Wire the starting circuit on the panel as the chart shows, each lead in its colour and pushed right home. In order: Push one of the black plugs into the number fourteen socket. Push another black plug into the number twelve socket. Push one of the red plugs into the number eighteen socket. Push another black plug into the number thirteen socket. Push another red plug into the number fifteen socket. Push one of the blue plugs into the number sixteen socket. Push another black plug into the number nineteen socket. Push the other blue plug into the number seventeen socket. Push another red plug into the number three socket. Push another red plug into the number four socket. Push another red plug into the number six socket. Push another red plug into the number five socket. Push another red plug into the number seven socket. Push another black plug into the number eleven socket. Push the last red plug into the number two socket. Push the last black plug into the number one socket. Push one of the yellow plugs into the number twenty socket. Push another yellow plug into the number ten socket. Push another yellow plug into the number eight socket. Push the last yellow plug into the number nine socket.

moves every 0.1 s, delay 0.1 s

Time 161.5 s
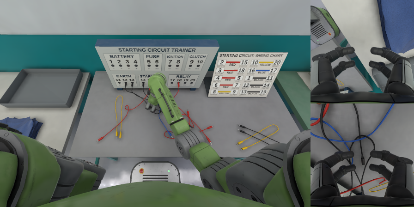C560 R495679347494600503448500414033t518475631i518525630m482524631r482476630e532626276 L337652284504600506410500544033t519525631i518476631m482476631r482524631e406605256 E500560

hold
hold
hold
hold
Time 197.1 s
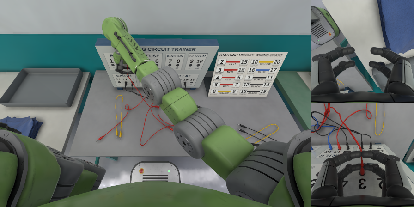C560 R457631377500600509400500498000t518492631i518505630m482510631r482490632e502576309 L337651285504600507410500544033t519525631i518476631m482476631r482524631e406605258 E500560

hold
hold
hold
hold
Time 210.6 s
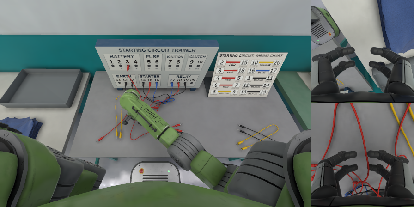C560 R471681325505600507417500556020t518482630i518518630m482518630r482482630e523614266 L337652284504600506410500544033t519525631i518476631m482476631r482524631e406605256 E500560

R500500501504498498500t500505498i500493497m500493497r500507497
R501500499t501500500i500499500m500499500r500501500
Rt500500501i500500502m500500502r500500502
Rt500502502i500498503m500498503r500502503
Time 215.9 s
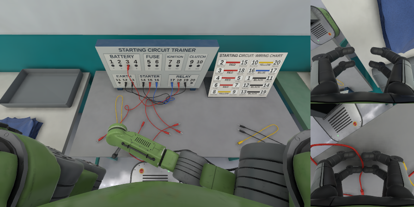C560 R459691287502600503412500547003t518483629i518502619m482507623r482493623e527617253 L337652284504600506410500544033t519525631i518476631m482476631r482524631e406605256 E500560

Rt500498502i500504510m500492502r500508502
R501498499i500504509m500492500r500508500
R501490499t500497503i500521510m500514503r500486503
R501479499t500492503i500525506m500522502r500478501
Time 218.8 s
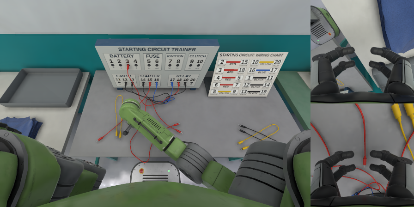C560 R473678311504600506416500554032t518476631i518524631m482524631r482476631e530614258 L337651284504600506410500544033t519525631i518476631m482476631r482524631e406604256 E500560

R502522512501504500500t500503500m500497500
R502519509501503501500t500498500i500499500m500499500
R502517504t500502498i500493497m500494497r500506497
R501513500t500501500i500497500m500498500r500502500
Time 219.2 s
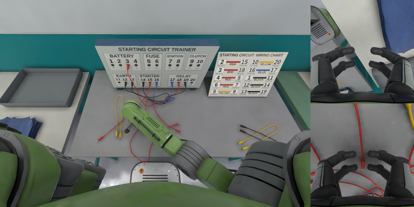C560 R474687316504600506419500558023t518480631i518519631m482519631r482481631e528616260 L337651284504600506410500544033t519525631i518476631m482476631r482524631e406604256 E500560

R501510499t500505500i500497500m500496500r500503500
R501505499t500504501
Rt500504498i500494497m500494497r500507497
Rt500509496i500485492m500485492r500515492
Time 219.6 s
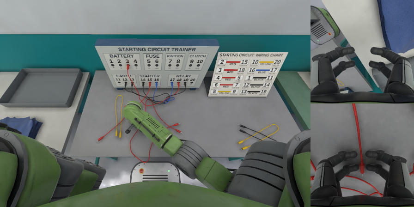C560 R473690316503600506419499558016t518483630i518515630m482516630r482484630e528618261 L337651284504600506410500544033t519525631i518476631m482476631r482524631e406604257 E500560

R501503499t500514492i500478486m500479486r500522486
Rt500514492i500479486m500478485r500522485
Rt500513493i500481489m500476484r500525484
Rt500513492i500481488m500475484
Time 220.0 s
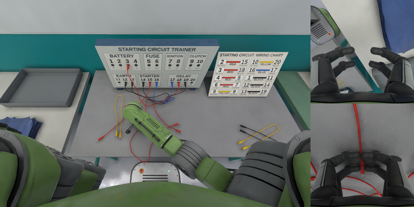C560 R474691316504600506419499558000t518490627i518505625m482511628r482488628e528618261 L337651284504600506410501544033t519525631i518476631m482476631r482524631e406604256 E500560

Rt500514491i500480487m500474483r500526483
Rt500515490i500479485r500528481
Rt500516490m500473481
Rt500516489i500478484
Rt500516489m500472480r500529480
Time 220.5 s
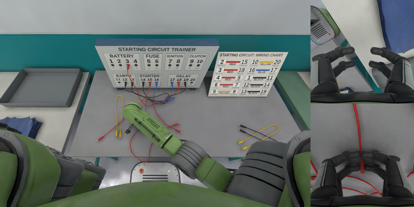C560 R473691316504600506419499558000t519491629i518505628m482511630r482488630e528618261 L337651284504600506410500544033t519525631i518476631m482476631r482524631e406604257 E500560

Rt500517488
hold
R501502498r500530479
R501493499i500477482m500472479
R501481499t500517487m500471478r500530478
R501464500500498500500i500476481
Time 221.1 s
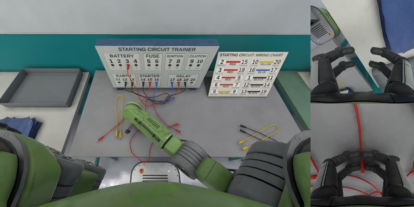C560 R474689316504600506418500558000t519491630i518505628m482511631r482489631e528617261 L337651284504600506410501544033t519525631i518476631m482476631r482524631e406604256 E500560

R501453500500495499500t500518486r500530476
R500445505500491499500m500470476
R499442511500488499500
R498441518500486500500i500478482r500531476
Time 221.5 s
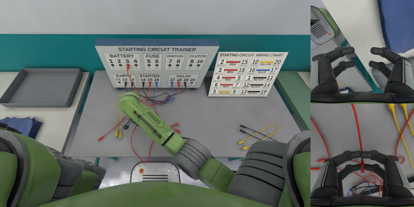C560 R473669318503600507414499551000t519493630i518502628m482511631r482489632e528612261 L337651284504600506410500544033t519525631i518476631m482476631r482524631e406604256 E500560

R497442522500485500500
R497444526500484499500
R497445529501484499500r500531475
R497448532501484499500m500469475
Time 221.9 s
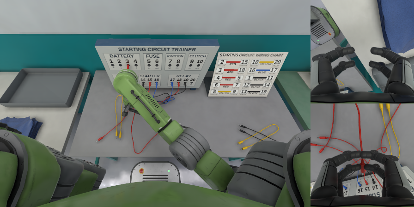C560 R472646327502600508405500531000t519493630i518502628m482511632r482490632e524602267 L337651284504600506410500544033t519525631i518476631m482476631r482524631e406604256 E500560

R497451535501485499500
R496457540501486500500
R496466546501487500500
R498486550501488500500t499517488
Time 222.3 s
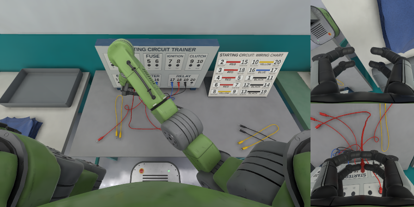C560 R470628343501600509401500510000t519493629i518502628m482511632r482490632e517590279 L337651284504600506410500544033t519525631i518476631m482476631r482524631e406604256 E500560

R499504551501491500500
R500515545501495501500
R501515537
R502510526
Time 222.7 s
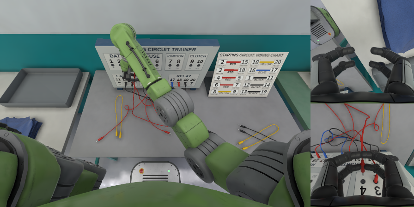C560 R469629363500600508400501499000t518494629i518503628m482511632r482490632e512584294 L337651284504600506410500544033t519525631i518476631m482476631r482524631e407604256 E500560

R501504517
R501501508
hold
hold
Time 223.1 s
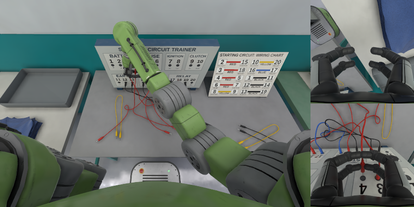C560 R469631369500600509400500499000t518494629i518503628m482511632r482490632e510583300 L337651284504600506410500544033t519525631i518476631m482476631r482524631e407604256 E500560

hold
hold
hold
R501498502
R501497505
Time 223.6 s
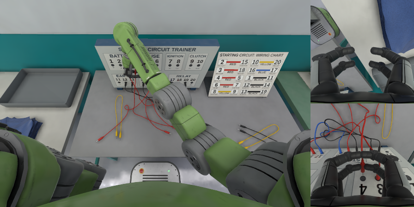C560 R469631369500600510400500499000t518494629i518503628m482511632r482490632e511584299 L337651284504600506410500544033t519525631i518476631m482476631r482524631e407604256 E500560

R502497506
R502499506
R501499507
R501498508
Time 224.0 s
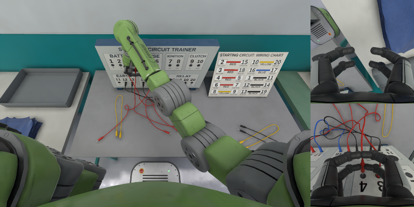C560 R469631372500600510400500499000t518494629i518503628m482511632r482490632e510582302 L337651284504600506410500544033t519525631i518476631m482476631r482524631e407604256 E500560

hold
R502499502
hold
hold
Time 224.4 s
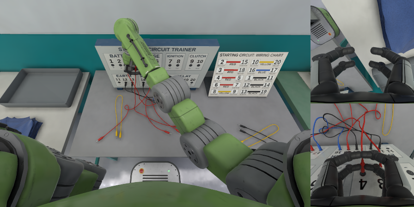C560 R469630374500600510400500499000t518494629i518503628m482511632r482490632e510581304 L337651284504600506410500544033t519525631i518476631m482476631r482524631e406604256 E500560

R501498503
R502498506
R502498509
R502498511
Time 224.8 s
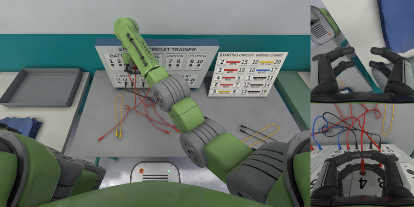C560 R469630376500600510400500499000t518494629i518503628m482511632r482490632e509580305 L337651284504600507410500544033t519525631i518476631m482476631r482524631e406604256 E500560

R502498512
hold
Re498502504
R501500506
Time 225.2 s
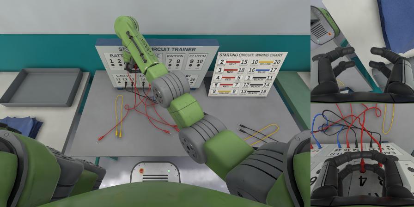C560 R469630378500600510400500499000t518494629i518503628m482511632r482490632e509578308 L337651285504600507410500544033t519525631i518476631m482476631r482524631e406604257 E500560

R501500506500500500500
hold
hold
R502500503t501516488m500469475
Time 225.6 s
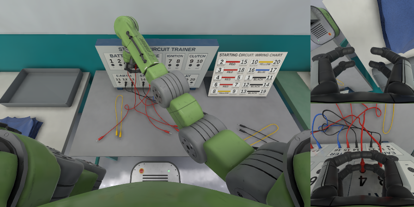C560 R468630379500600510400500499000t518494629i518503628m482511632r482490632e508579308 L337651285504600507410500544033t519525631i518476631m482476631r482524631e406604258 E500560

R502500501t501511491i500485488m500476482r500523482
R502500499t501499498i500500498m500491493r500508493
R502499498t500492501i500512502m500503498r500496498
R502492491t500491502i500513503m500506499r500494499
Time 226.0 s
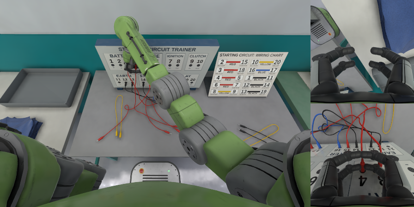C560 R469630377500600510400500499000t519493629i518503628m482511632r482490632e509579306 L337651284504600506410501544033t519525631i518476631m482476631r482524631e406604256 E500560

R502484481t500494501m500506499r500493499e501504489 Le499499500
R501479467500502500500r500496500
R502479456500504500500t500499500m500501500r500499500
R504484445499511500500
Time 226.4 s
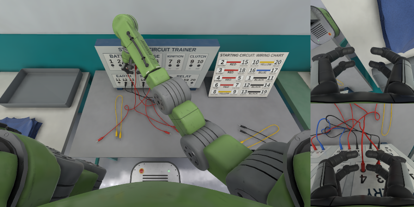C560 R469625370500599510400500500015t519485631i518515631m482516630r482484630e510581300 L337651284504600506410501544033t519525631i518476631m482476631r482524631e407603255 E500560

R509493441499518500500
R521506444498524499500
R534517452498528499500t500498500i500503500m500502500r500498500
R544526462497531500500t500492500i500508500m500508500r500492500
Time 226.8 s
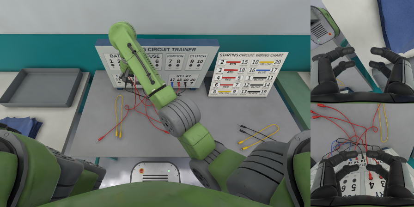C560 R473622349501599511402499522016t519484631i518516631m482516631r482484630e517584284 L337651284504600506410501544033t519525631i518476631m482476631r482524631e407604256 E500560

R549531469498532501500t500492500i500508500r500492500
R549535473500533502500
R548538475502534502500
R544542476499534500500
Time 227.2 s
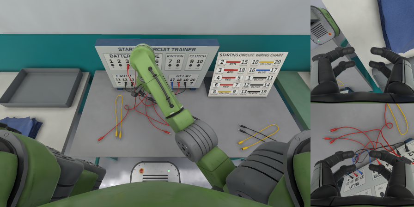C560 R491634336503600509421497562031t519476631i518523631m482523631r482477630e530596269 L337651284504600506410501544033t519525631i518476631m482476631r482524631e406604256 E500560

R540545478495533499500
R537548481495532499500
R536550482498531499500
R534551482499528500500
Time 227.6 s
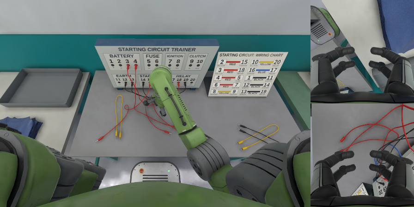C560 R507652328506600504458499591033t519475631i518524631m482524631r482476630e539605259 L336651284504600506410501544033t519525631i518476631m482476631r482524631e406604257 E500560

R532549481500525500500
R527543481500520500500
R522535482501514500500
R515525486501507500500
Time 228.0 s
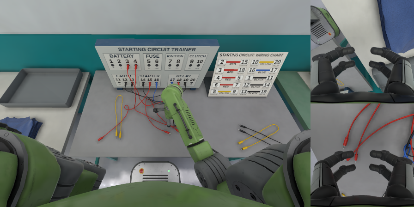C560 R520672321507600500493500600033t519475631i518524631m482524631r482476630e545612249 L336651284504600506410500544033t519525631i518476631m482476631r482524631e406604256 E500560

R510516490
R505508495
R503502498500500500500
R501500499
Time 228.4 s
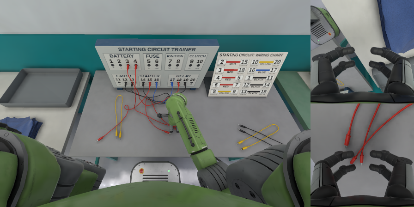C560 R524679317507600500499500600033t519475631i518524631m482524631r482476630e547615244 L336651284504600506410501544033t519525631i518476631m482476631r482524631e406604256 E500560

hold
hold
hold
R504506500492502502500t500507500i500495500m500495500r500505500
R507513501484505505500
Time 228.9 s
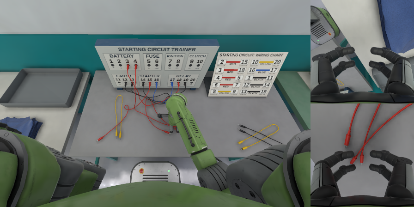C560 R524680317507600500499500600033t519476631i518524631m482524631r482476630e547615244 L336651284504600506410500544033t519525631i518476631m482476631r482524631e406604256 E500560

R509515502479506506500i500495500m500495500r500505500
R509515501480505506500i500495500m500495500r500505500
R506512500488503504500t500501500i500495500m500495500r500505500
R503510499t500502500i500495500m500495500r500505500
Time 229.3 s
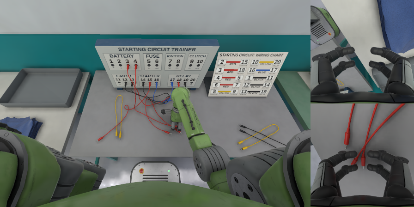C560 R527686316499596472505528596020t519482631i518518631m482518631r482482630e544613257 L336651284504600506410500544033t519525631i518476631m482476631r482524631e406604256 E500560

R501507498500500500500t500503500i500495500m500495500r500505500
R501505498t500504500i500495500m500495500r500505500
R501503502500497500500t500504500i500495500m500495500r500505500
R501501505500495500500t500504500i500495500m500495500r500505500
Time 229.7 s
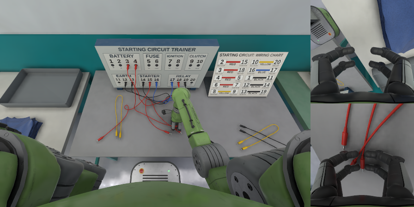C560 R528689316498596471505529595010t519486631i518512631m482512631r482488630e544614260 L336651284504600507410500544033t519525631i518476631m482476631r482524631e406604256 E500560

R500500510500490500500t500504500i500495500m500495500r500505500
R500500513500486500500t500504500i500495500m500500499r500500499
R499500514500485500500t500504500i500495500m500500499r500500499
R499500513501486500500t500505500r500501499
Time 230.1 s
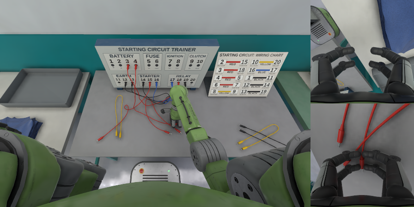C560 R527689321503595470491530595000t519491631i518506631m482510631r482488631e543615265 L336651284504600506410500544033t519525631i518476631m482476631r482524631e406604256 E500560

R499500510501489500500t500505500i500496500
R499499505502493501500t500497499i500506499m500501500
R500496500507497502500t500490499i500513499m500507500r500494500
R501491498512501502500t500484500i500518498m500512500r500487499
